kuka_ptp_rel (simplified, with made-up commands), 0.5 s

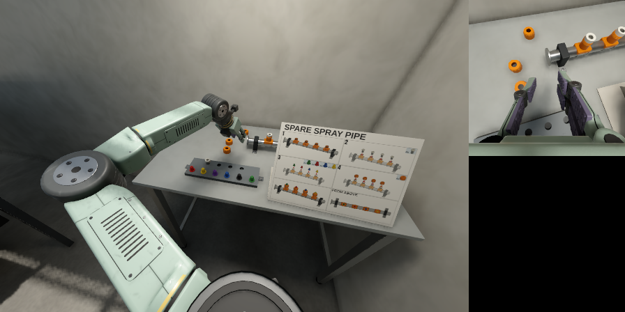R joints -68 104 85 99 82 55 -15, 849 88 131, 56 -24 -79, -34 -94 5, 39. Torso joints 614. Base. Camera 240 13 533, 75 11 -65, 15 -99 0

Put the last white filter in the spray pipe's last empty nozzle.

PTP_REL {A1 -12.32, A2 4.32, A3 3.10, A4 9.31, A5 7.09, A6 1.02, A7 -17.94}
